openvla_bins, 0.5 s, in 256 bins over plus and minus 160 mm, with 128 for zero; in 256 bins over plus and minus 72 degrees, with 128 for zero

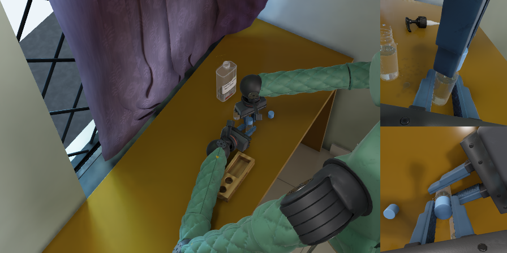R 231 -24 2172, 5 57 82, -88 41 -23, 22. L 236 2 2214, 64 -43 64, 75 52 -40, 24. Base. Camera 1860, -5 -57 -82

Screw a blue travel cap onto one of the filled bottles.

128 128 129 133 189 215 0 128 128 128 128 128 128 0 128 128 128
